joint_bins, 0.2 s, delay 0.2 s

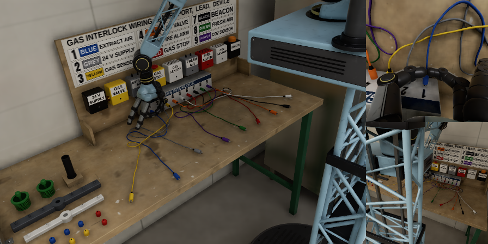R joints 8 83 29 77 -61 38 -37, 778 108 32, 0 -8 -100, 4 100 -8, 0, tips 0 -13 158, 30 122 159, 0 9 160, -30 126 155. Torso joints 830. Base. Camera -261 834 757, 65 -55 -53, -69 -72 -9

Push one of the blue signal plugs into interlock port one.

128 129 129 125 129 130 125 0 128 128 128 128 128 128 128 128 128 128 128 128 128 128 128 128
